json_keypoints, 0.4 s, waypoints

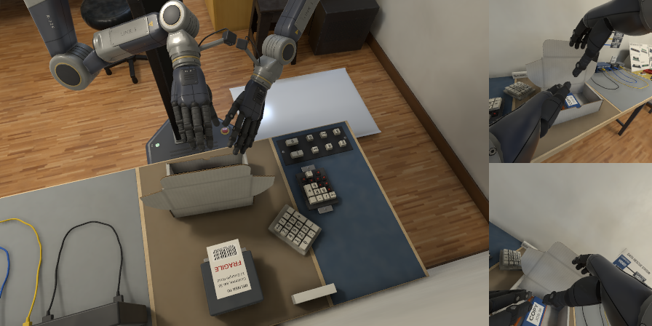R 428 53 219, 44 -3 -90, 89 -7 44, 86, tips 45 11 125, 22 113 120, 4 110 125, -13 105 121, -28 100 105. L 340 116 110, -5 -69 -72, -98 16 -9, 30, tips 56 -104 74, 27 -144 97, 4 -153 102, -17 -145 97, -39 -120 89. Base. Camera 812 35 768, -45 13 -88, 26 97 2
{"right": {"points": [375.0, 56.1, 326.4, 380.7, 56.2, 195.4, 475.4, 49.1, 242.3], "thumb": [44.9, 11.0, 125.4], "index": [22.4, 113.4, 120.3], "middle": [3.9, 110.3, 125.2], "ring": [-13.0, 104.9, 120.7], "little": [-27.9, 99.7, 104.8]}, "left": {"points": [346.2, 198.6, 196.1, 316.0, 119.7, 107.3, 364.9, 111.7, 111.8], "thumb": [55.7, -103.7, 74.4], "index": [26.7, -143.6, 96.8], "middle": [4.0, -153.2, 102.3], "ring": [-17.4, -144.8, 97.3], "little": [-39.3, -120.3, 88.5]}, "base": [0.0, 0.0, 0.000]}

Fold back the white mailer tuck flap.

{"right": {"points": [375.1, 56.6, 326.4, 406.4, 54.8, 208.1, 449.9, 51.5, 229.6], "thumb": [56.7, 102.6, 74.9], "index": [26.4, 142.4, 97.3], "middle": [4.8, 149.9, 104.3], "ring": [-17.0, 143.1, 99.4], "little": [-39.2, 122.1, 86.5]}, "left": {"points": [346.1, 198.7, 196.2, 315.4, 119.8, 107.4, 365.1, 111.6, 111.9], "thumb": [56.0, -103.3, 74.9], "index": [26.8, -143.7, 96.7], "middle": [3.9, -153.4, 102.1], "ring": [-17.9, -144.3, 97.7], "little": [-39.3, -122.1, 86.0]}, "base": [-0.3, -0.2, 0.000]}
